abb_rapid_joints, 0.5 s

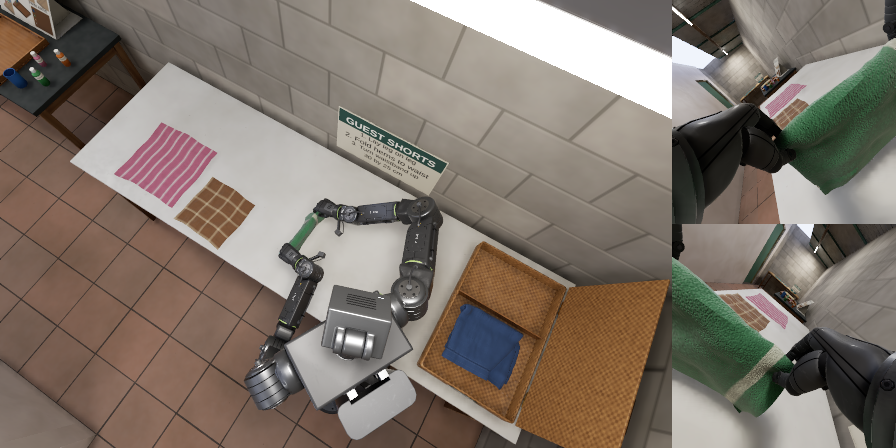R joints 67 50 -112 89 -33 -15 119, 555 -190 174, 26 21 -94, 84 44 33, 0, tips 13 34 103, 14 51 105, 6 37 53, -9 36 47, -18 35 43. L joints 11 2 -53 93 -43 -78 77, 475 -12 175, 34 4 -94, -89 -32 -33, 0, tips 13 -32 103, 14 -51 105, 5 -38 53, -8 -36 47, -18 -35 43. Torso joints 935. Base. Camera 55 57 1583, 28 -19 -94, -50 -87 3
T_ROB_R: MoveAbsJ [66.8,49.8,-111.9,89.1,-32.8,-14.9,119.0], vmax, fine, tool0;
T_ROB_R: g_MoveTo 0.0;
T_ROB_R: Set_thumb [13.4,33.7,103.0];
T_ROB_R: Set_index [13.5,50.6,105.4];
T_ROB_R: Set_middle [5.9,37.2,53.1];
T_ROB_R: Set_ring [-8.9,35.7,46.5];
T_ROB_R: Set_little [-18.3,35.0,42.6];
T_ROB_L: MoveAbsJ [11.2,1.7,-52.9,92.7,-42.9,-77.6,76.7], vmax, fine, tool0;
T_ROB_L: g_MoveTo 0.0;
T_ROB_L: Set_thumb [13.2,-32.0,103.1];
T_ROB_L: Set_index [13.5,-51.0,104.9];
T_ROB_L: Set_middle [5.2,-37.5,53.1];
T_ROB_L: Set_ring [-8.2,-35.8,47.0];
T_ROB_L: Set_little [-18.0,-35.0,43.1];
Set_torso [934.7];
Set_base [0.0,0.0,0.0];

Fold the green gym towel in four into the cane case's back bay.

T_ROB_R: MoveAbsJ [79.2,50.9,-119.1,94.0,-21.4,-21.2,117.4], vmax, fine, tool0;
T_ROB_R: Set_thumb [16.8,61.3,88.1];
T_ROB_R: Set_index [19.5,18.5,87.2];
T_ROB_R: Set_middle [5.8,36.7,53.5];
T_ROB_R: Set_ring [-8.2,35.5,46.7];
T_ROB_R: Set_little [-18.0,35.0,42.5];
T_ROB_L: MoveAbsJ [19.0,2.4,-50.0,95.6,-35.7,-74.9,66.2], vmax, fine, tool0;
T_ROB_L: Set_thumb [16.4,-61.0,88.1];
T_ROB_L: Set_index [19.5,-19.9,87.9];
T_ROB_L: Set_middle [5.2,-37.3,53.6];
T_ROB_L: Set_ring [-8.3,-35.3,47.4];
T_ROB_L: Set_little [-17.7,-35.0,43.1];
